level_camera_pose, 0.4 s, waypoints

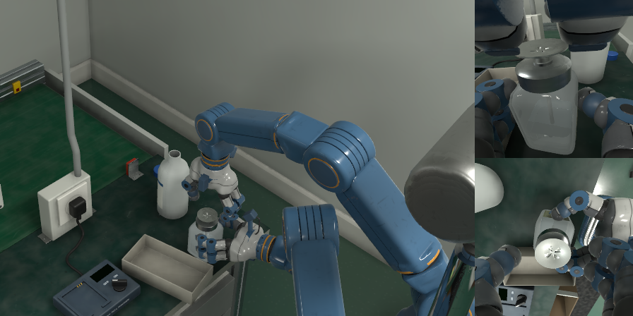R 39 1152 1194, 0 100 0, 86 0 -51, 66, tips 0 -45 115, 15 44 117, -15 44 117. L 51 1237 1182, -89 14 43, 44 3 90, 55, tips 0 32 115, 16 -45 117, -15 -46 117. Camera 1303, 5 65 76, 100 -8 0
R510788549500600500586500449066t500500500i500500500m500500500 L513809546411514543544503590055t500500500i500500500m500500500

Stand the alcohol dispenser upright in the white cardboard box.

R526781560500600500586500449067t500499500 L513809545411514543544503590041t500480491i499519496m500518497
